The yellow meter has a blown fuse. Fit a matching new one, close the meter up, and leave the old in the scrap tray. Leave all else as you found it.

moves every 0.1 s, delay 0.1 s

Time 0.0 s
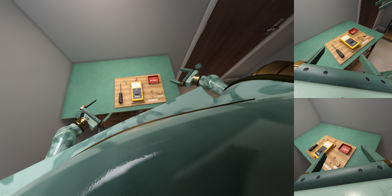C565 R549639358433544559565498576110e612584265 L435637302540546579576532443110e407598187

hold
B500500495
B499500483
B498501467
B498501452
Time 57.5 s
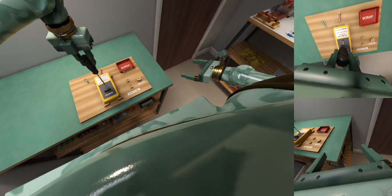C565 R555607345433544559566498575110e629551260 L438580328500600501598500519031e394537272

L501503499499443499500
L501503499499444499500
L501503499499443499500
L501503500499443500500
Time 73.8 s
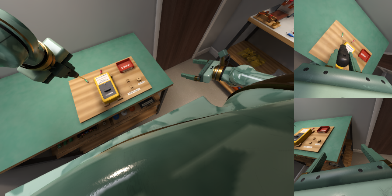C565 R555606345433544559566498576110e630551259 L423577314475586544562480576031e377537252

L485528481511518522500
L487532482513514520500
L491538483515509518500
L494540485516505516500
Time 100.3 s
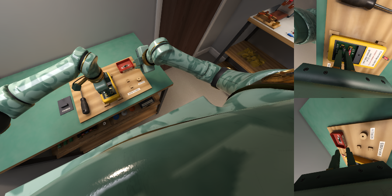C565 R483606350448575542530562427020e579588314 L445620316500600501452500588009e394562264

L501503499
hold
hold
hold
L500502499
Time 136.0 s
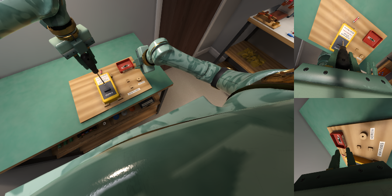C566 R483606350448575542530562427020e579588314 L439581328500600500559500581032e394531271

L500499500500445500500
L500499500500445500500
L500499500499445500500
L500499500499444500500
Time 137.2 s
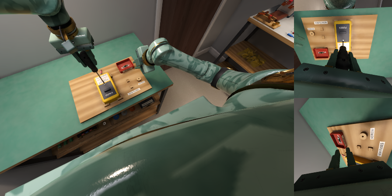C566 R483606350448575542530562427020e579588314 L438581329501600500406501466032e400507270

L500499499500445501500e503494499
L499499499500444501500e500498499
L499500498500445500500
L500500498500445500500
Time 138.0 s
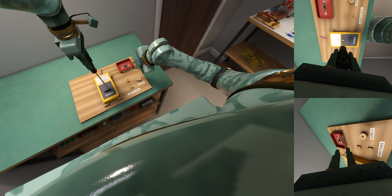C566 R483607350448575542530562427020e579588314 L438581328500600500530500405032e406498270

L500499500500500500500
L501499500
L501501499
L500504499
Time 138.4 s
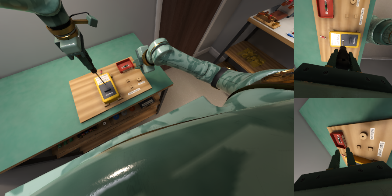C566 R483607350448575542530562427020e579588314 L438581328500600500532500405032e407498270

L500506499500499500500
L500506500500503500500
L500504500500523500500
L500502500500545500500
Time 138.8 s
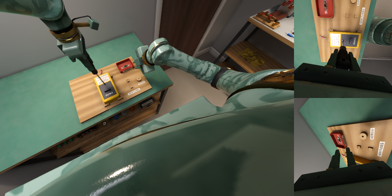C565 R483607350448575542530562427020e579588314 L438584328500600500531500405032e407500271

L500502500500554500500
L500502500500555499500
L500502500500555499500
L501502501500557499500
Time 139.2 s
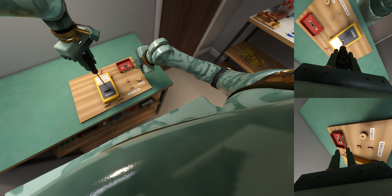C565 R483607350448575542530562427020e579588314 L438584329499600500459500409032e401507271

L501502501500556499500
L501502500500556499500
L501502500500557499500
L501502500500557499500
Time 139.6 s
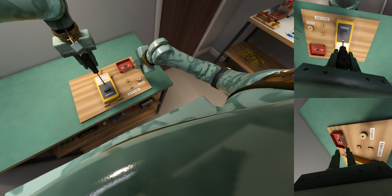C565 R483607350448575542530562427020e579588314 L439584329499600500404499471032e398515271

L501502499500556499500
L501502499500555499500
L501502499500556499500
L501502499499556499500
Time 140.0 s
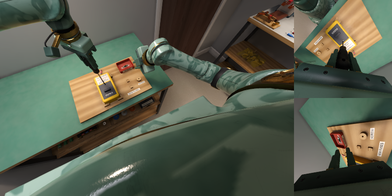C565 R483607350448575542530562427020e579588314 L439584329499600500415499553032e395523272

L501502499500557499500
L501502498500556499500
L500502498500557499500
L500502499499556499500
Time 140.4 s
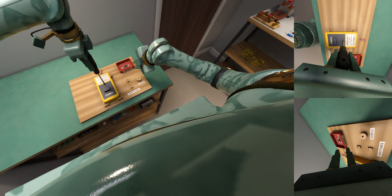C565 R483607350448575542530562427020e579588314 L439584329499600500484500599032e395531272

L500502499499556499500
L500502498500557499500
L499502498500556499500
L499502498500556499500
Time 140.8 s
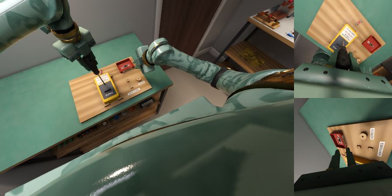C566 R483607350448575542530562427020e579588314 L439584328500600500563500578032e395538272

L499502499500556500500
L500502499500556500500e506522501
L499502500499556500500
L499502500500557499500
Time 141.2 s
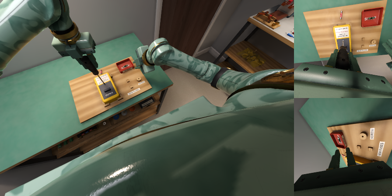C565 R483607350448575542530562427020e579588314 L439584328500600500600500505032e396546272

L499502500500556499500
L500502500500557499500e502509499
L500502500500557499500
L500502500500552499500
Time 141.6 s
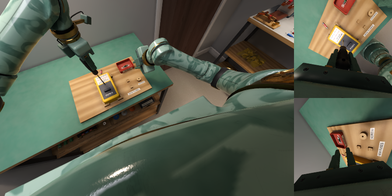C565 R483607350449575542530562427020e579588314 L438584328499600500569500428032e398551272

L500502500500533499500
L500502500500512499500
hold
hold
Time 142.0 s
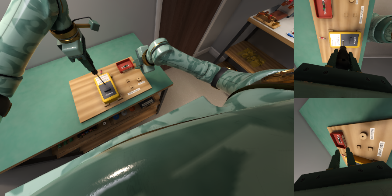C565 R483606350448575542530562427020e579588314 L438584329500600500527500404032e400554272

L501496500
L501492499500497500500
L501493499500477500500
L500496499500456500500
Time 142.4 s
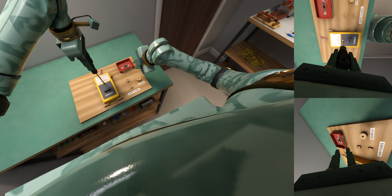C566 R483607350449575542530562427020e579588314 L438582328500600500528500404032e399553272

L500499499500446500500
L501499499501445500500
L501499498501445500500
L501499498500445500500
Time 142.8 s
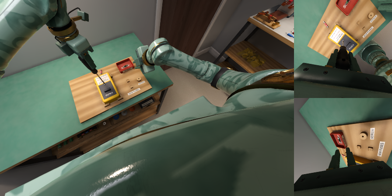C566 R483607350448575542530562427020e579588314 L439582328500600500586500449032e396545272

L501499499500444500500
L501499500500444500500
L501499500500445500500
L501499500500445500500
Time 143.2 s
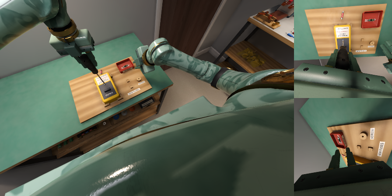C566 R483607350448575542530562427020e579588314 L439582328500600500595500531032e394536271

L501499500500445500500
L501499500500445500500
L501499500499445500500
L501499500499444500500
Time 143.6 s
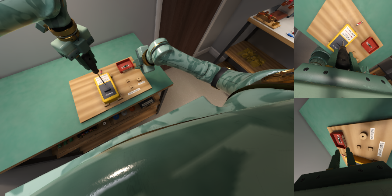C566 R483607350448575542530562427020e579588314 L439582328500600500540500591032e394528271

L500499500500444500500
L500499500500445501500
L500499500500445500500
L500499501500446500500
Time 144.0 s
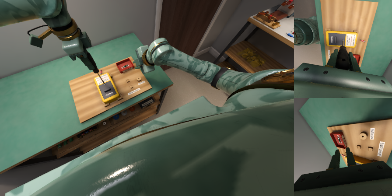C565 R483607350449575542530562427020e579588314 L439582328500600500457500590032e396520271

L499499500500446500500
L499499500500445500500
L499499500500445500500
L499499500500445500500
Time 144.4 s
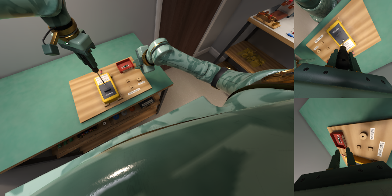C566 R483607350448575542530562427020e579588314 L439582329500600500404500528032e398513271

L499498499500444501500
L499498499500445501500
L500499499500445500500e506489499
L499499499500445500500e500498499
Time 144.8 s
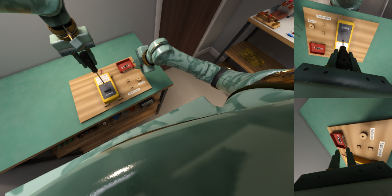C565 R483607350448575542530562427020e579588314 L439582329500600500415500447032e402505271

L499500498500445500500e498501499
L500500498501445500500
L500499498500444500500
L500498499500449501500
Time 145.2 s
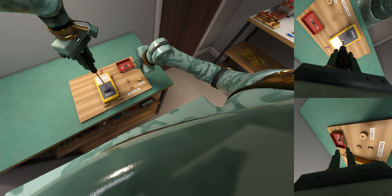C566 R483606350449575542530562427020e579588314 L438582328500600500484500401032e403503270

L500499499500469501500
L500499499500490500500
L500499499500498500500
hold
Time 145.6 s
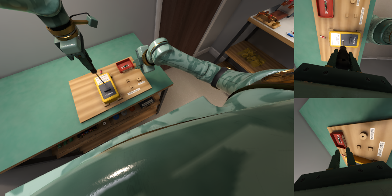C566 R483606350448575542530562427020e579588314 L438581328500600500532500405032e407498270

hold
hold
hold
L500502500
L500505501
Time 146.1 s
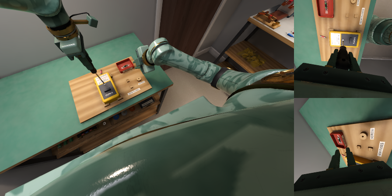C566 R483606350448575542530562427020e579588314 L438581328500600500533500405032e407498270

L500506500
L500506500500504499500
L500504500500524499500
L501503500501544500500
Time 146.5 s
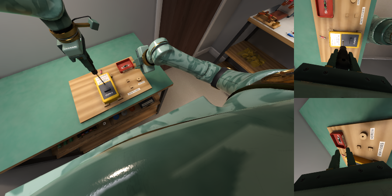C565 R483606350448575542530562427020e579588314 L438584328500600500530500405032e406500271

L501503501500553499500
L500503501500556499500
L501503501500557499500
L501503500500556499500
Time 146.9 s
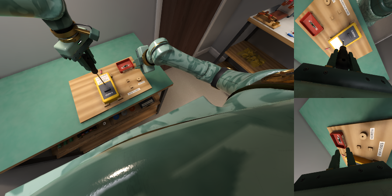C565 R483606350448575542530562427020e579588314 L438584329499600500458500409032e401507271

L501503500500556499500
L501503500500557499500
L501502500500557499500
L501502500500556499500
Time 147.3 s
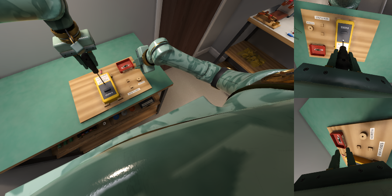C565 R483606350448575542530562427020e579588314 L439584329499600500404499471032e398515271

L501502500500556499500
L501502499500556499500
L501502499500557499500
L501502499500556499500
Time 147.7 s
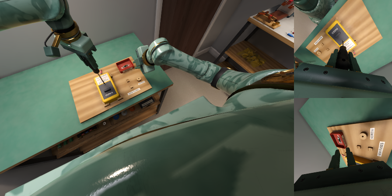C565 R483606350448575542530562427020e579588314 L439584329500600500415500553032e395523272

L501502499500556499500
L500502498500557499500
L500502498500556499500
L500502498500555500500
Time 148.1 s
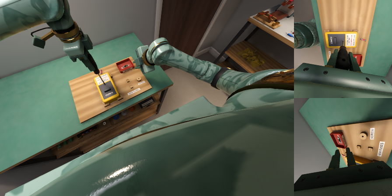C565 R483606350448575542530562427020e579588314 L439584329500600500484500599032e395531272

L500502499500556500500
L499502499500557499500
L499502499500556499500
L499502499501556499500
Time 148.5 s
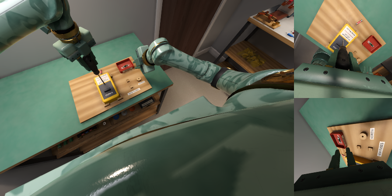C565 R483606350448575542530562427020e579588314 L439584328500600499563500577032e395538272

L499502499501556499500
L499502500501557500500
L499502500500556500500e507523500
L499502500500556499500
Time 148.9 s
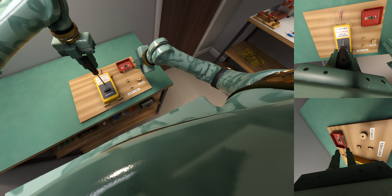C565 R483606350448575542530562427020e579588314 L439584328500600500600500504032e396545272

L499502500501557499500e504516499
L500502501501557499500
L500502501500556499500
L500502501500553499500
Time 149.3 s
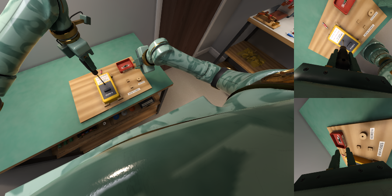C565 R483607350449575542530562427020e579588314 L438584328500600500569500428032e398552272

L500502500501533499500
L501502500501512499500
L501502500
hold
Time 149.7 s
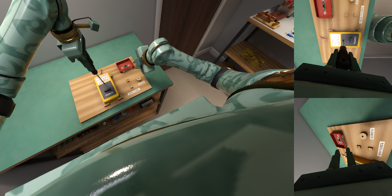C565 R483606350448575542530562427020e579588314 L438584329500600500526500403032e401556273

L501501500
L501497500
L501492500500496499500
L501492499500477500500
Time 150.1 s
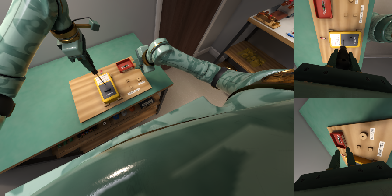C565 R483607350449575542530562427020e579588314 L438584329500600500526500403032e401555272

L501497498500456500500
L500499498500447500500
L500499499500445500500e493485498
L501499499500445500500
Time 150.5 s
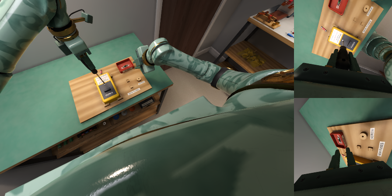C565 R483606350448575542530562427020e579588314 L438582328500600500573500432032e397548272

L501499499500445501500
L501499499500445501500
L502499499500444500500
L502499500500446500500
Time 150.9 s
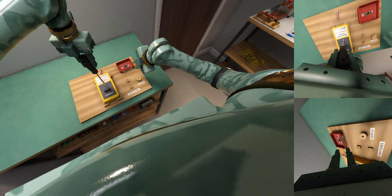C566 R483607350448575542530562427020e579588314 L439582328500600500599500510032e395541272

L501498500500444500500
L501499500500445500500
L501499500500445500500
L501499501500445500500
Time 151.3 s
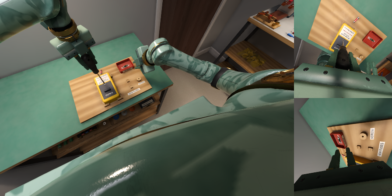C566 R483607350448575542530562427020e579588314 L439582328500600500558500581032e394532271

L501499501500446500500
L501499501500444500500
L500499500500444500500
L499499500499446500500
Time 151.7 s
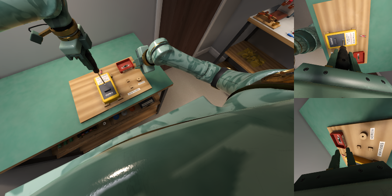C566 R483607350448575542530562427020e579588314 L440582329500600500477500597032e395525271

L500499501499446500500
L500499501500445500500
L499499500500445500500
L499499499500445500500
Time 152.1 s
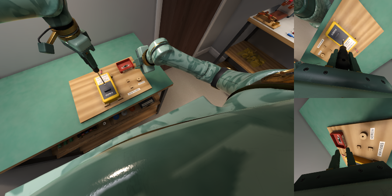C566 R483607350448575542530562427020e579588314 L439582329500600500412500548032e397517271

L499498500500444501500
L499499500500444500500
L499499500500445500500
L499499499500445500500
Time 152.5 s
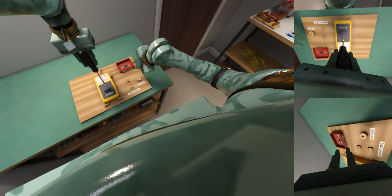C566 R483607350448575542530562427020e579588314 L439582329500600500406500466032e400509271

L499499498500445500500e505490499
L499499498500444500500e501496499
L499499498500445500500
L500499498500445500500
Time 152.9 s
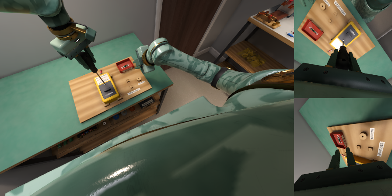C566 R483606350448575542530562427020e579588314 L438582329500600500463500407032e402504270

L500499498500448501500
L500499499500468501500
L500499499500490500500
hold
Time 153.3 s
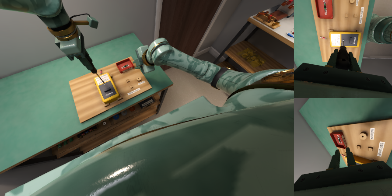C566 R483607350448575542530562427020e579588314 L438582329500600500531500405032e407499270

L500499500500500500500
hold
L501500499
L501502499
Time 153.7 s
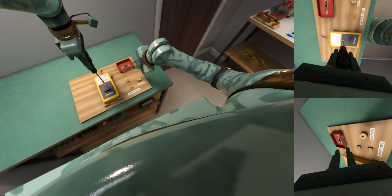C566 R483607350448575542530562427020e579588314 L438582329500600500532500405032e407498270

L500504499
L500505499
L500506499500503500500
L501504500500523500500
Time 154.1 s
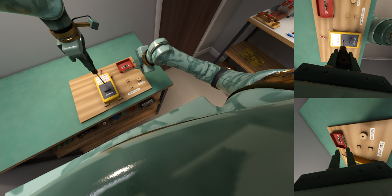C566 R483607350448575542530562427020e579588314 L438584328500600500532500405032e407499271

L501502501500545499500
L500502501500554499500
L500502501500556499500
L501502501500556499500
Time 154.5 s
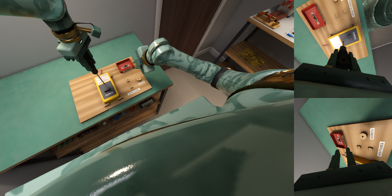C566 R483607350448575542530562427020e579588314 L438584329499600500478500403032e403505271

L501502501500555499500
L501502500500556499500
L502502500500557499500
L502502500500556499500
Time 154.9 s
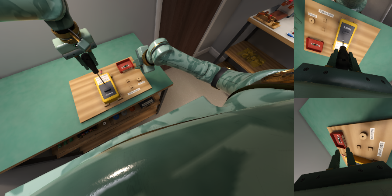C565 R483607350448575542530562427020e579588314 L439584329499600500412499452032e398514271

L502502499500555499500
L501502499500555499500
L501502499499557499500
L501502499499556499500
